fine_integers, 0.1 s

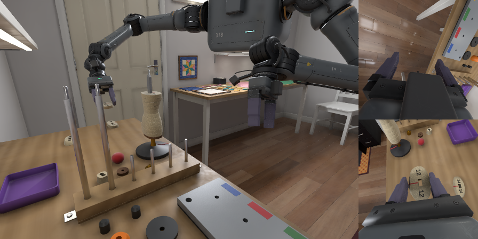R 512 -331 137, 21 71 -67, 96 -27 1, 53. L 329 223 122, 31 18 -93, 95 -10 30, 94. Base. Camera 854 387 297, -70 -64 -31, -67 74 -2
51191,-33146,13703,-19913,-15077,-8891,5350,32899,22323,12240,22044,20473,5401,9400,0,0,0

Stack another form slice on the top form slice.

50439,-28757,17115,-19825,-15127,-8801,4880,32918,22361,12250,22046,20473,5414,9400,0,-2,1
